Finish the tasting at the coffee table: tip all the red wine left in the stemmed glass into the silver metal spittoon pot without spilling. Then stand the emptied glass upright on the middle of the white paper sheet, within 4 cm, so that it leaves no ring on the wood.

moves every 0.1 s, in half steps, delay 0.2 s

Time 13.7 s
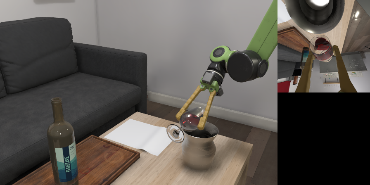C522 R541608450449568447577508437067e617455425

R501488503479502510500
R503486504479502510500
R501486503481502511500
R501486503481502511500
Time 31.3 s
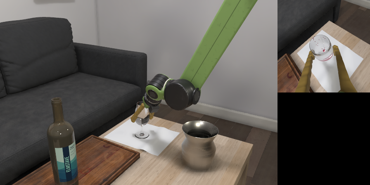C522 R502638520476578558593500537067e580482430

hold
hold
hold
hold
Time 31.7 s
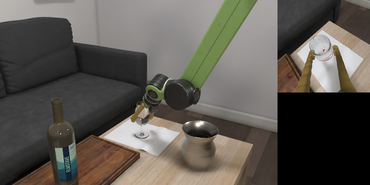C522 R502638520476578558593500537068e580482430

hold
hold
hold
R499496497
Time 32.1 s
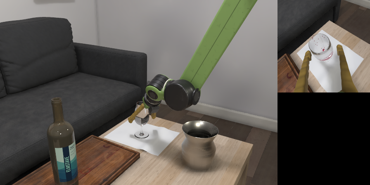C522 R502638520476578558593500537096e580483430

R501492494
R504484487
R510468476
R512454466
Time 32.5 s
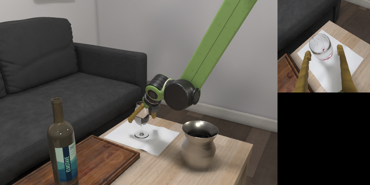C522 R502638519477578558593500537096e580482430

R517442457
R518434451
R519428447
R519428447
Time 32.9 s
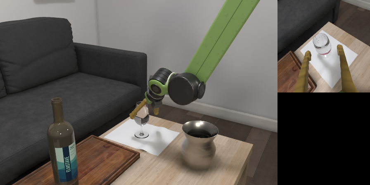C522 R504629513476578558593500537096e584474424

R520432450
R518438455
R512454466
R507472477
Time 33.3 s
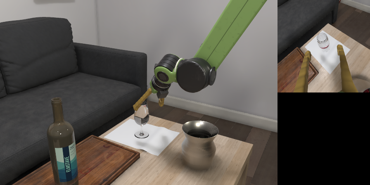C522 R509614501477578558593500537096e594461413

R503488490
R502494496
hold
hold
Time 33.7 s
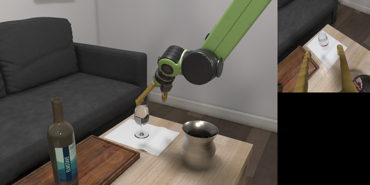C522 R511607496477578558593500537096e599456408

hold
hold
hold
hold
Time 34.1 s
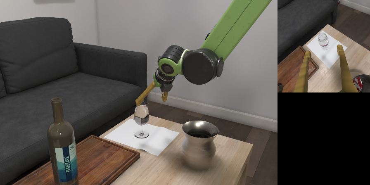C522 R511607496476578558593500537096e599456408

hold
hold
hold
hold
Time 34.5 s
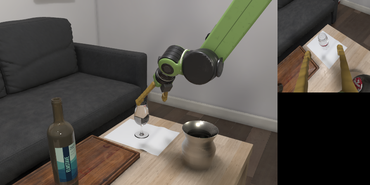C522 R511607496476578558593500537096e599456408

hold
hold
hold
hold
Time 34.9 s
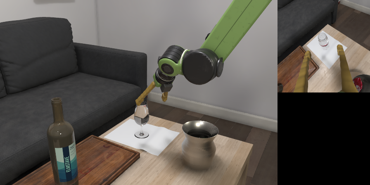C522 R511607496476578558593500537096e599456408

hold
hold
hold
hold
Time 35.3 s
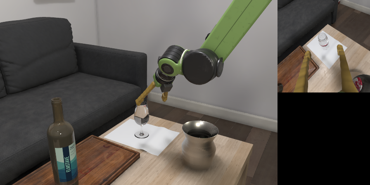C522 R511607496476578558593500537096e599456408

hold
hold
hold
hold
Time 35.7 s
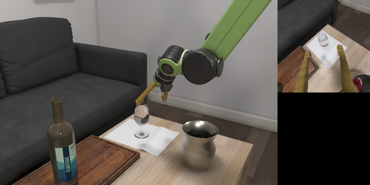C522 R511607496476578558593500537096e599456408

hold
hold
hold
hold
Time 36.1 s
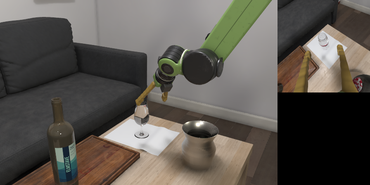C522 R511607496476578558593500537096e599456408

hold
hold
hold
hold
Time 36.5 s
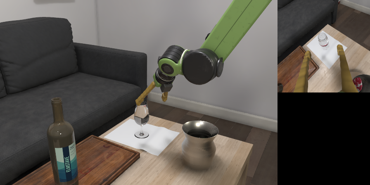C522 R511607496476578558593500537096e599456408

hold
hold
hold
hold
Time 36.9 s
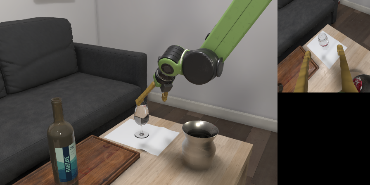C522 R511607496476578558593500537096e599456408

hold
hold
hold
hold
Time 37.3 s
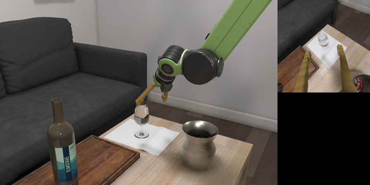C522 R511607496476578558593500537096e599456408

hold
hold
hold
hold
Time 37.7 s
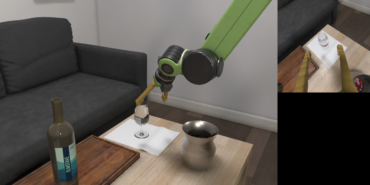C522 R511607496476578558593500537096e599456408

hold
hold
hold
hold
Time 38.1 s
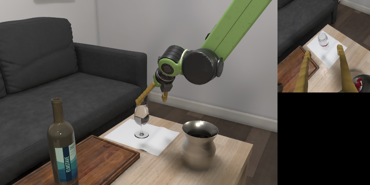C522 R511607496476578558593500537096e599456408

hold
hold
hold
hold
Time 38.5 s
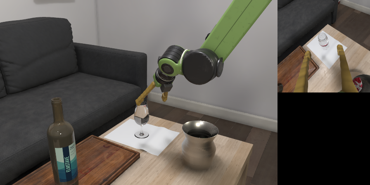C522 R511607496476578558593500537096e599456408

hold
hold
hold
hold
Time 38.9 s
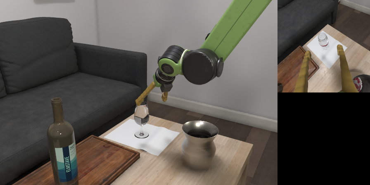C522 R511607496476578558593500537096e599456408

done
